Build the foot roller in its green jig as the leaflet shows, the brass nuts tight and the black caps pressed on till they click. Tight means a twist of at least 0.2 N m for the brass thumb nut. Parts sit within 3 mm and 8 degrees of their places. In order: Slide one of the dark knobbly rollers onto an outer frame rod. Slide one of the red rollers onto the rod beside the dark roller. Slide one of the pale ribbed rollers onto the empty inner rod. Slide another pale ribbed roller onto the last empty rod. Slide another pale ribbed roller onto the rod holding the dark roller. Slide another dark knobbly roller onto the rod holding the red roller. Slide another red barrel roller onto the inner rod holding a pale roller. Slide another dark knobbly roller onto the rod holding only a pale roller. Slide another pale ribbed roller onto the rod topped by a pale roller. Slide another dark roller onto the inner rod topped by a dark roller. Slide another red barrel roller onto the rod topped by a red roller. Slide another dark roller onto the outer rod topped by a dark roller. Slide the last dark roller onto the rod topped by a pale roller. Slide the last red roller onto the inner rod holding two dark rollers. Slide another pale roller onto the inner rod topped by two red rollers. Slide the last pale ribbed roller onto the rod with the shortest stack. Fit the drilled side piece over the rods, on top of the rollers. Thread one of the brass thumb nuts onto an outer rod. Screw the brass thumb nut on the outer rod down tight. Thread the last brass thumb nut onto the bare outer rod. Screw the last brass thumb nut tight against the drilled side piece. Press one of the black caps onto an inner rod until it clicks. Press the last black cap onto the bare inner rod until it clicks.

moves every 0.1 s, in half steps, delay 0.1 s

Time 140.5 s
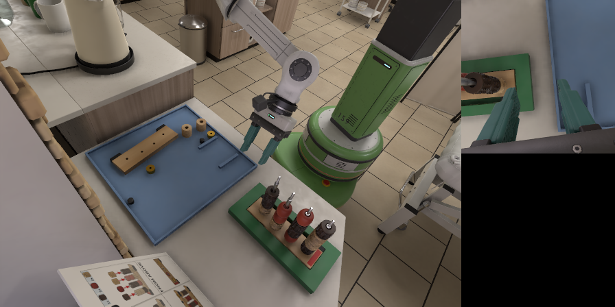C551 R527626352467587463426501568048e499547439

R422534578
R424532577500502500500
R422532578502502501500e526500594
R422532578500504500500e535514595
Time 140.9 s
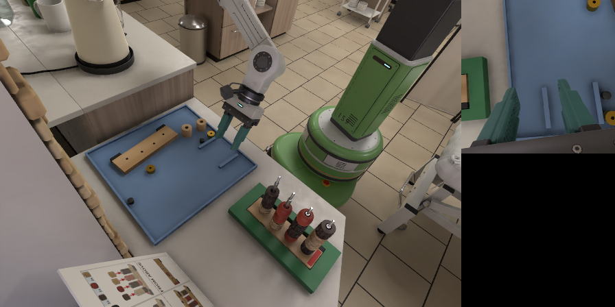C551 R510633369466587463428501569048e502545461

R424534577500504500500e541522595
R424532577e541518582
R425532575500502500500e534504565
R428530572500504500500e532506554
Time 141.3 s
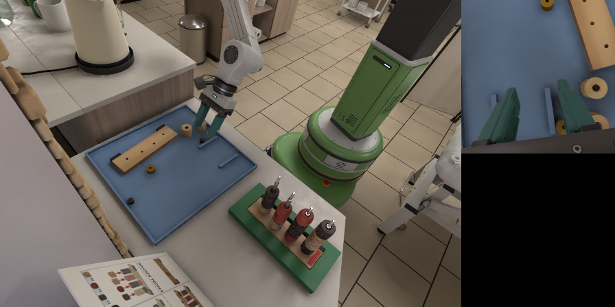C551 R494640385465587465429500570048e510548480

R443522559e531516545
R461516539e522514529
R478508520
hold
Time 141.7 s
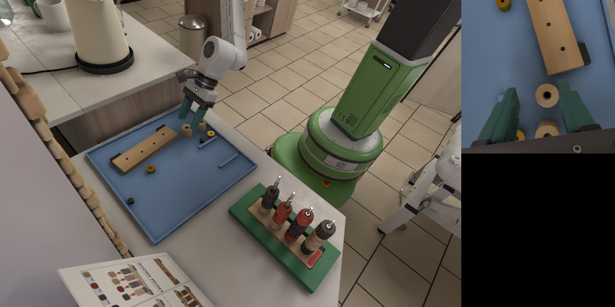C551 R481646398465587465430500572048e516550489

hold
hold
R502520501
R502542501
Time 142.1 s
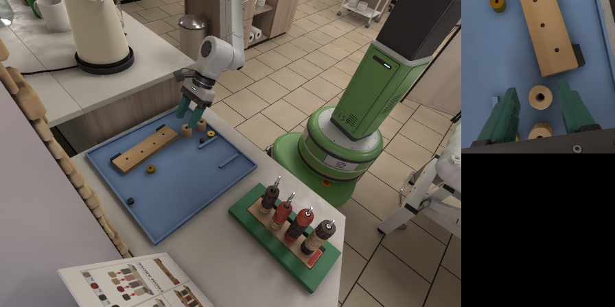C551 R480648399464587465430500572048e516551489

R502550501
R500544500500502500500
R500526500
hold
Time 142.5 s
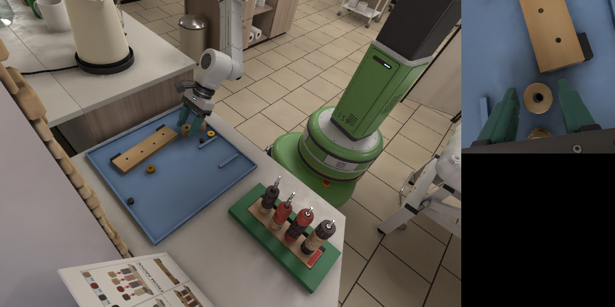C551 R481656398464587465431500572048e517558488

hold
R500498500500500500475
hold
hold
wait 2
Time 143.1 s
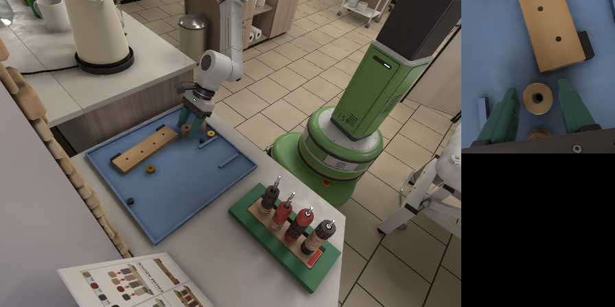C551 R481656398464587465431500572041e518559488

hold
hold
hold
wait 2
R502476501
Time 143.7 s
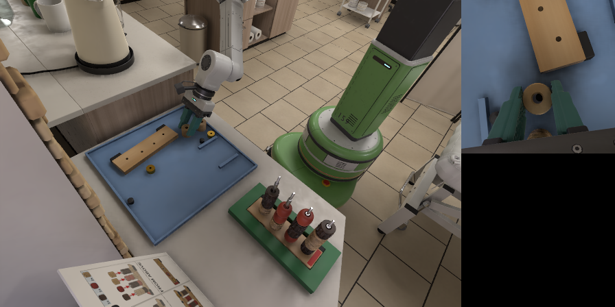C551 R481656398464587465431500572033e518559488

R502450501
R504424495
R512412485
R530414464
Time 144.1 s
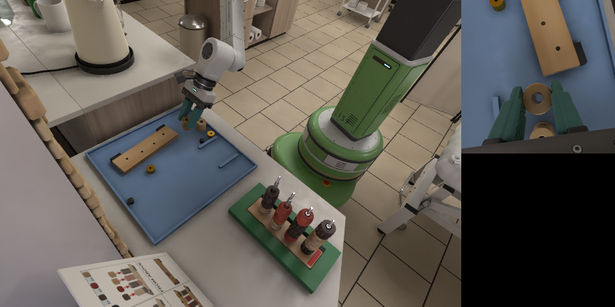C551 R481645398464587465431500572033e516551489

R545428446500502500500e479466476
R554438430e474488459
R559442428500504500500
R563444424
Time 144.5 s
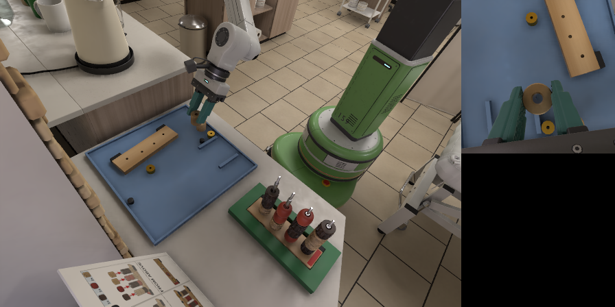C551 R491629386464587466432500573033e512542484

R563446424500502500500
R561448424500502500500
R561452422500504500500
R564456421500504500500
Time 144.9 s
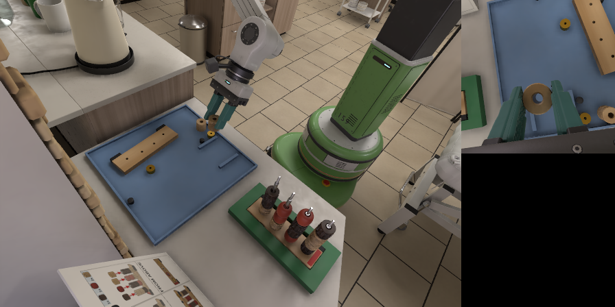C551 R504618370463587466433500575033e504540470

R566460419
R569466418500502500500
R570472416500504500500
R568478416500504500500
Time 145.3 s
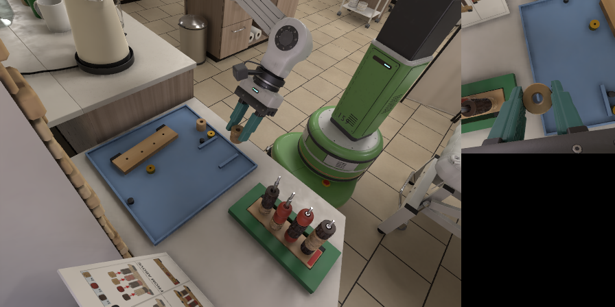C551 R518610353462587467435500576033e499540447

R568484416
R570490414500502500500
R570494414500504500500
R568498416
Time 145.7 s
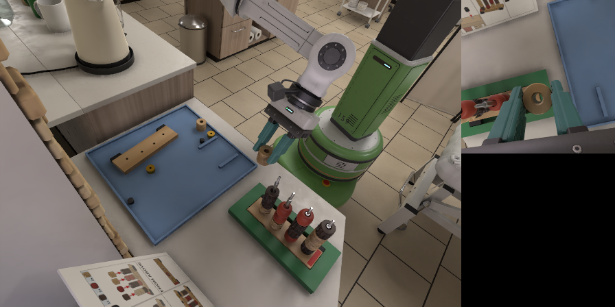C551 R533608335461587468437500577033e500542421

R563500423500502500500
R552500438
R539500456498502499500
R521500478
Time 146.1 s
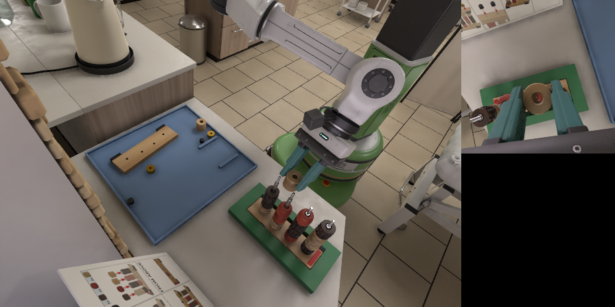C551 R545608320461587469438500579033e507545399

hold
hold
hold
hold
R498516499
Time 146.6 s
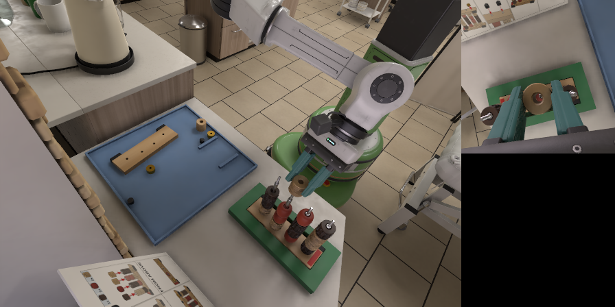C551 R547608318461587469439501579033e509546396

R498532499
R500540500e506516494
R500542500
R500546500
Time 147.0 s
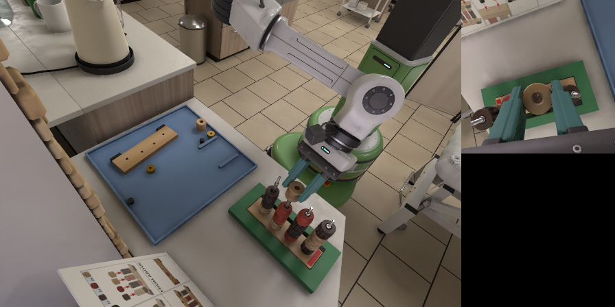C551 R546616318461587469439501579033e510550395

R500548500
R500542500
R502534501500500500510
R500520500500500500505
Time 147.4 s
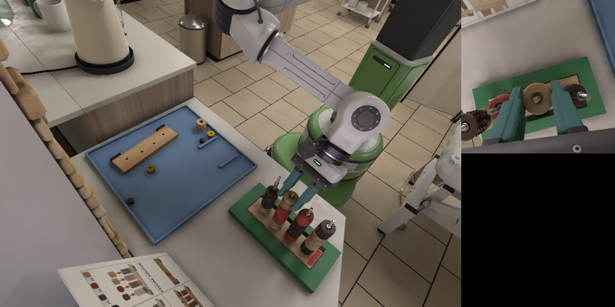C551 R546624318461587469439501579033e511554395

hold
hold
R502500501
hold
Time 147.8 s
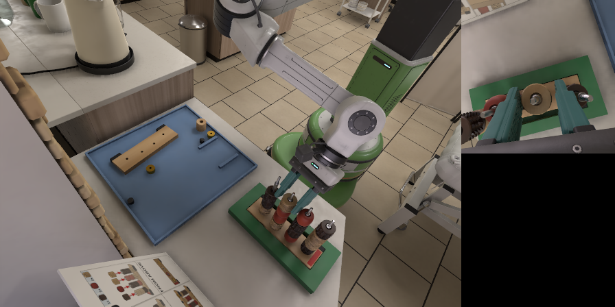C551 R546626318461587469439501579038e511556395

hold
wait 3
R516488514
R532478528
R537472539
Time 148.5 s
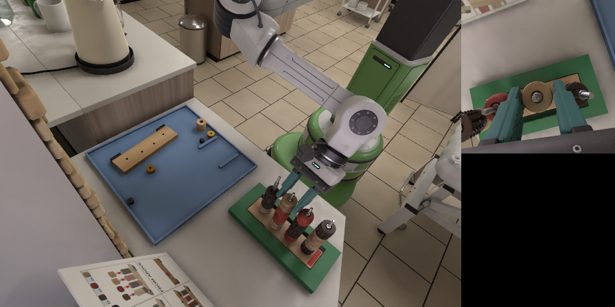C551 R547625319461587469439501579038e511556395

R529476544500500500510
R503490552500496500500
R471508558502492501500
R445520566502490501500
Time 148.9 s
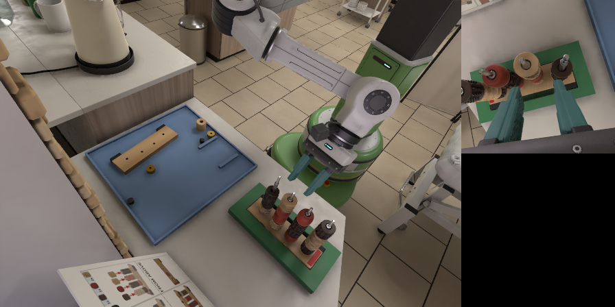C551 R553621328461587468438501578043e509555399

R434524574500488500500
R432526580500490500500e466480615
R431526582500490500500e474474616
R433526582500486500500
